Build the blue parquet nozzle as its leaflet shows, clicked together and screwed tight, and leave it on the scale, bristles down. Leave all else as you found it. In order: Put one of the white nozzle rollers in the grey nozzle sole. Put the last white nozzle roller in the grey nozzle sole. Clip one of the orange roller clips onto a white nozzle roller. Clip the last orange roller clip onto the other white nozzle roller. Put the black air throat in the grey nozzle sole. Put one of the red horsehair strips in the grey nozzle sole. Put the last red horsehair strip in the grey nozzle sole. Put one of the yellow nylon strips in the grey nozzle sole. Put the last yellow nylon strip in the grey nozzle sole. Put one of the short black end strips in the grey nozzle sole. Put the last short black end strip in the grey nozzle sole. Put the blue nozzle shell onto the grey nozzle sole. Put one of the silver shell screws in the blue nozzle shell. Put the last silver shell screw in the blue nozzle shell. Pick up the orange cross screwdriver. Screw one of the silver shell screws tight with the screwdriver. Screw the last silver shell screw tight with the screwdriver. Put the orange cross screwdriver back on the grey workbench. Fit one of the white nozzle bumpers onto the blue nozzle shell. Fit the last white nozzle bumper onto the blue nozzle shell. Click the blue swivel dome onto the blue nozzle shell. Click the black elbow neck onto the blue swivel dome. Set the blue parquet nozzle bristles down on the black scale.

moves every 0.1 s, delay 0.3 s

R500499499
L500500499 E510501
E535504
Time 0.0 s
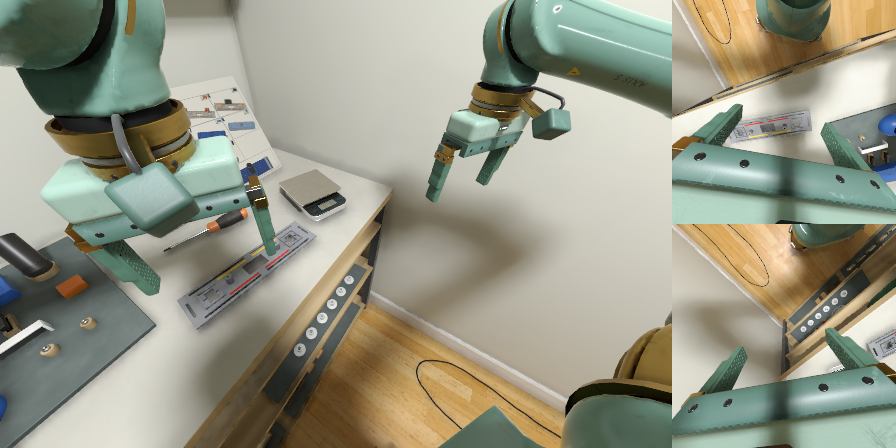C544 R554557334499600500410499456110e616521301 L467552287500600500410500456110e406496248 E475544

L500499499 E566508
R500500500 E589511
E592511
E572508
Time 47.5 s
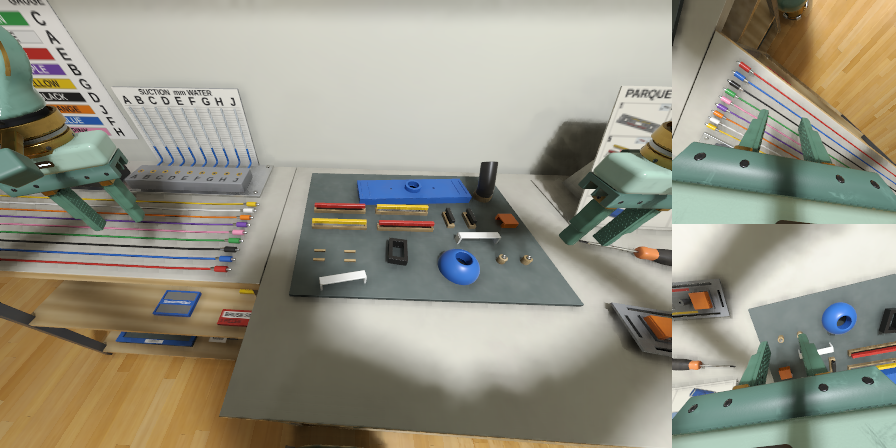C547 R593564305500600500400500502040e635521248 L414564310500600500407500463043e370520254 E502547

E388492
E383492
E398493
E430496
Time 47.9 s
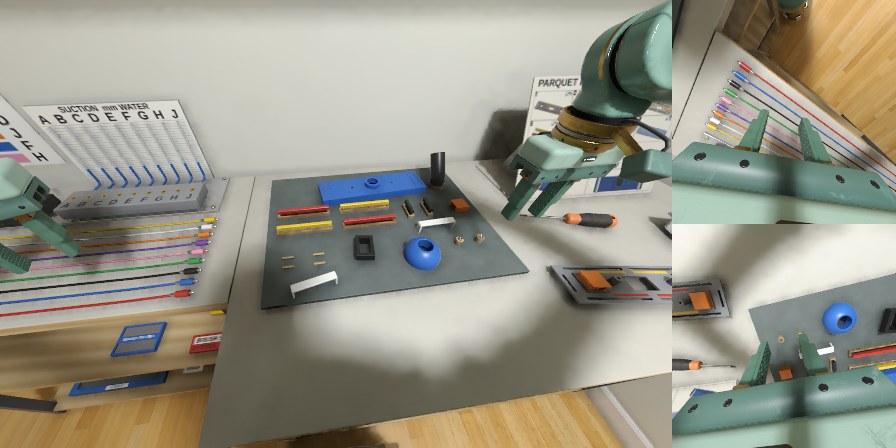C546 R566564329500600500404500471040e623522286 L394565280500600500423500437043e369520213 E485546

hold
hold
hold
hold
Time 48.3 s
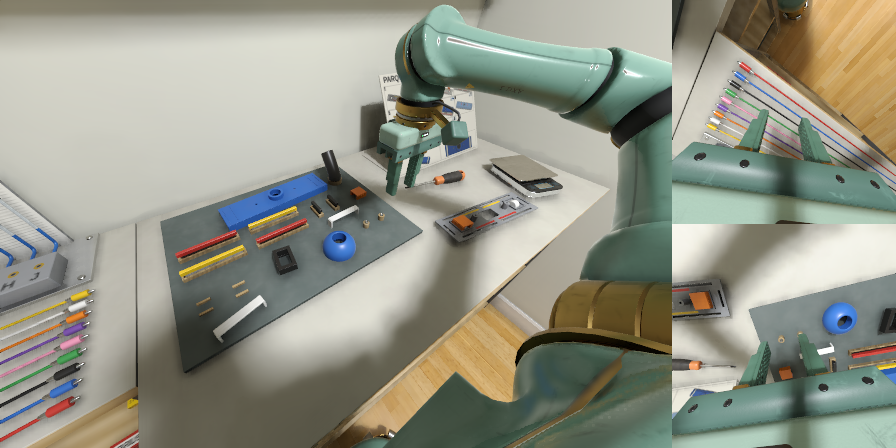C544 R527565345500600500420500440040e596522325 L383565239500600500450500414043e383521167 E464544

hold
hold
R496500508500494500514
R492500518500486500500
R488501526500477500500
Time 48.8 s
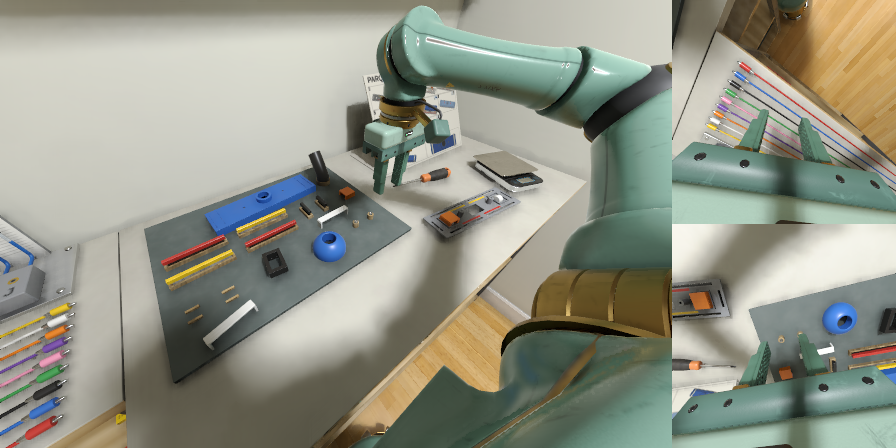C544 R525565345500600500421500438040e594522327 L383565237500600500451500413043e385521165 E463544

R486501531500471500500
R485503532500468500500
R486504530500467500500
R487506528500467500500
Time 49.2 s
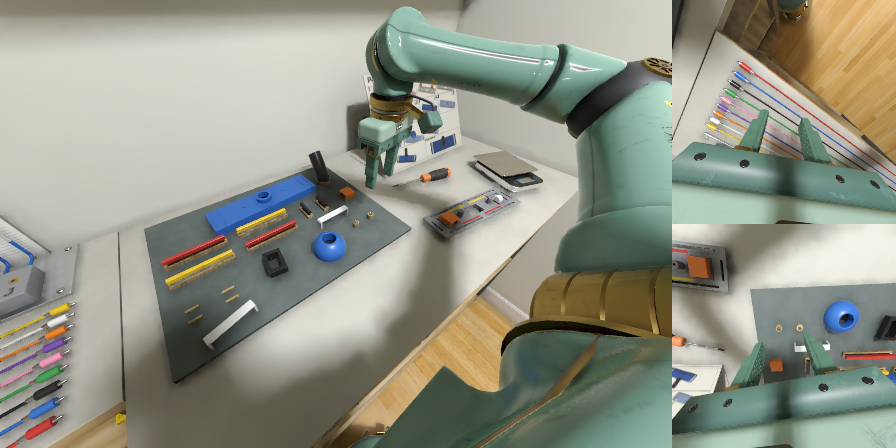C544 R520565355500600500443500418054e587522331 L383565237500600500451500413043e385521165 E463544

R488508527501467501500
R488512526501467501500
R489515525501466500500
R490519523500466500500
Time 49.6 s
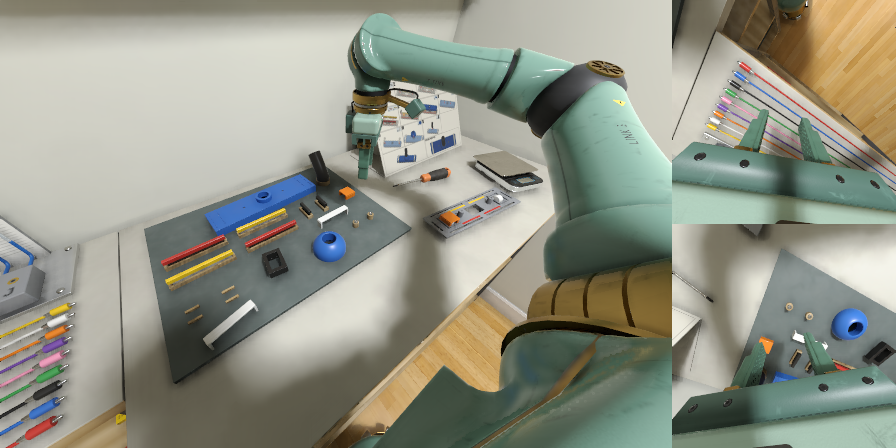C544 R514568368500600499488499401054e578524335 L383565237500600500451500413043e385521165 E463544

R491523520500468500500
R493526515501471500500
R495528510501474501500
R498527506501480501500
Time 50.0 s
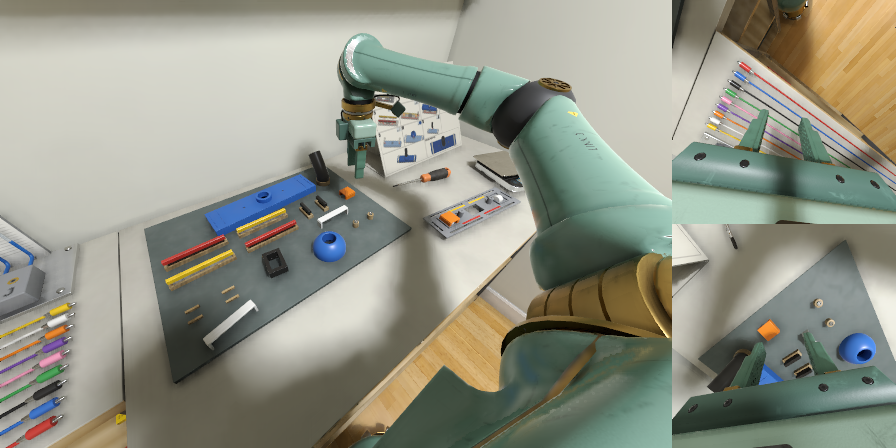C544 R509576377501600499536499407054e569530338 L383565237500600500451500413043e385521165 E463544

R499523503501486500500
R500516501501492500500
R500509500
R501504499
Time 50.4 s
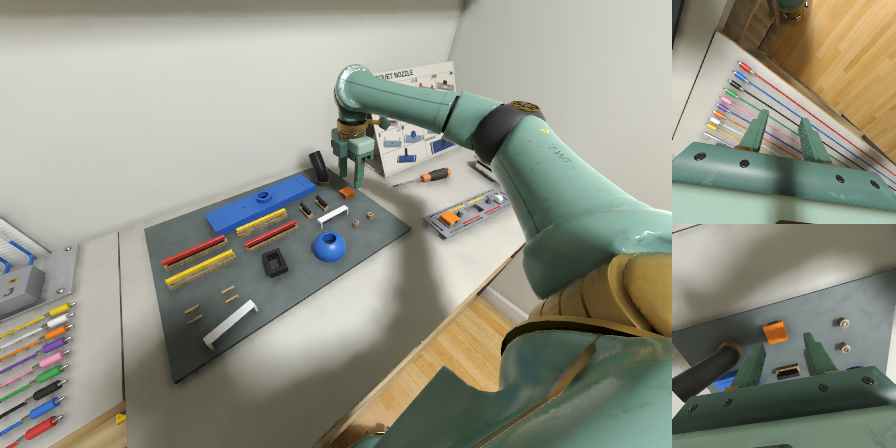C544 R508587380500600500562500422054e567537339 L383565237500600500451500413043e384521165 E463544

hold
hold
R500499500
hold
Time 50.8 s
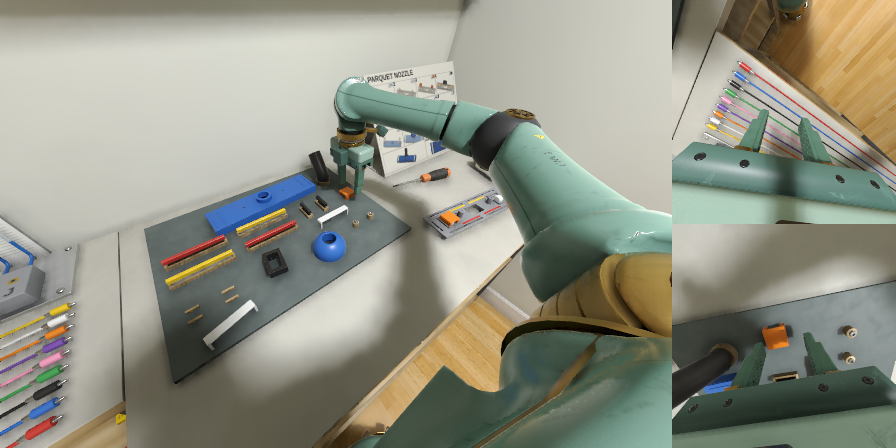C544 R508590381500600501564500423054e568539339 L383565237500600500451500413043e385521165 E463544

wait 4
R500499499
hold
R500499499
hold
hold
R497505504
R494512508
R495516507
R499516503500500500500e496504501
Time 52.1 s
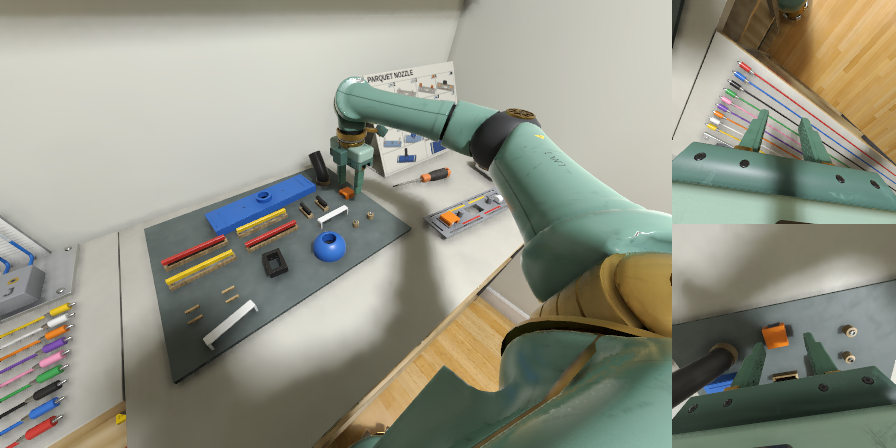C544 R508590380500600501564500423054e568539339 L383565237500600500451500413043e385521165 E463544

R500510500
hold
hold
hold
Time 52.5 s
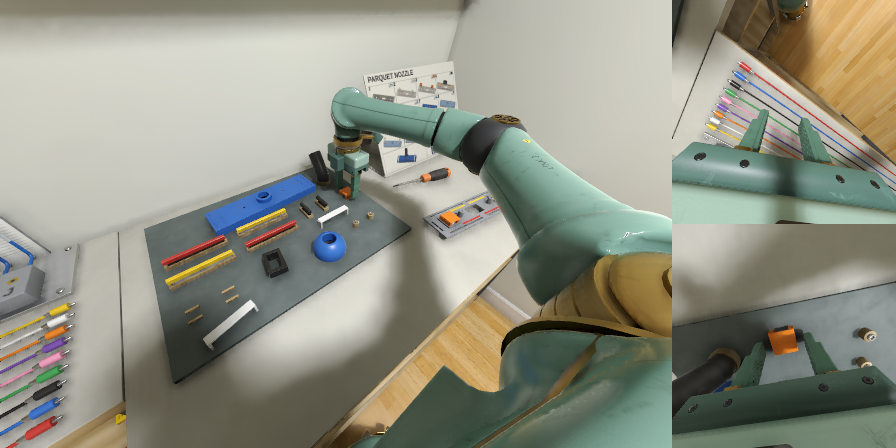C544 R506596383500600500564500423054e564541340 L383565237500600500451500413043e385521165 E463544

R501500499500500500469
hold
hold
hold
hold
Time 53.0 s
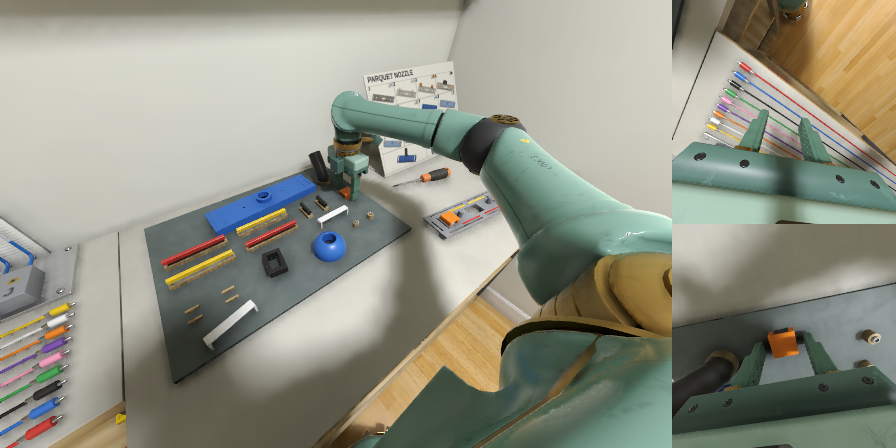C544 R506597383500600500564500423034e564541340 L383565237500600500451500413043e385521165 E463544

hold
R501490500500501500500
R505481500500503500500
R517474499500509500500
R531473498500514500500
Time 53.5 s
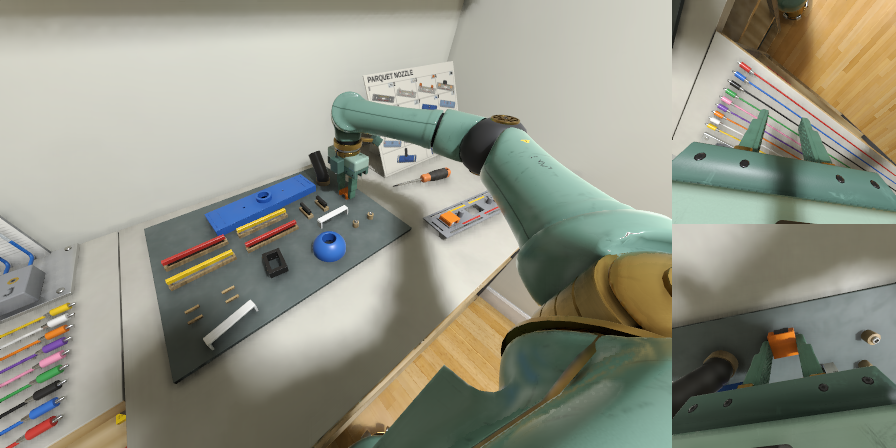C544 R506596383500600500564500423033e564540340 L383565237500600500451500413043e385521165 E463544

R546477497500519500500
R554484497500523500500
R558490497499526500500
R559493496499528500500
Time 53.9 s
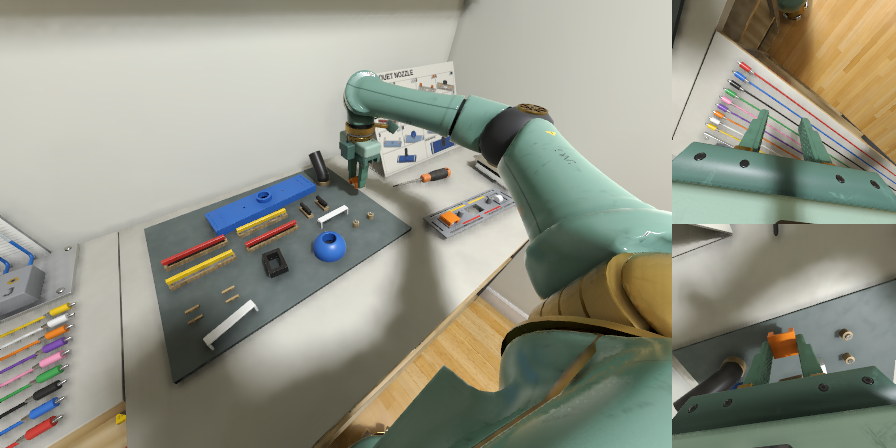C544 R518585383500600501548501412033e575536337 L383565237500600500451500413043e385521165 E463544

R560495496500529500500
R560497496500530500500
R560499497499531500500
R560499497499532499500
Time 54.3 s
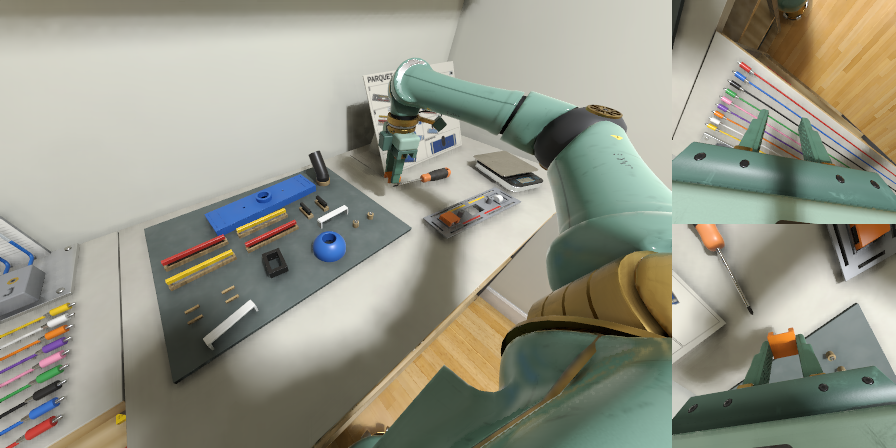C544 R542582382499600501510501401033e593535330 L383565237500600500451500413043e385521165 E463544

R559499497500531499500
R559499496500531499500
R559500496500530500500
R559501497500528500500
